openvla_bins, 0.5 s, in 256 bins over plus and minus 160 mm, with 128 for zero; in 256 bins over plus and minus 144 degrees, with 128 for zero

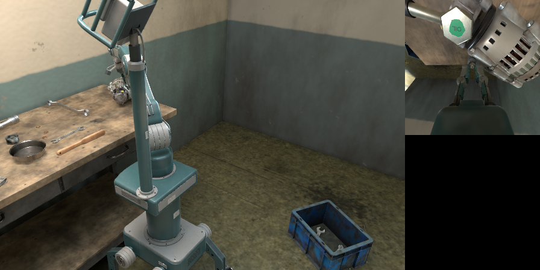R -442 -306 1982, 18 83 52, -76 -22 61, 10. Base. Camera 1748, 1 -87 -49

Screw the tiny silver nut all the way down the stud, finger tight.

129 129 126 135 161 149 2 128 128 128
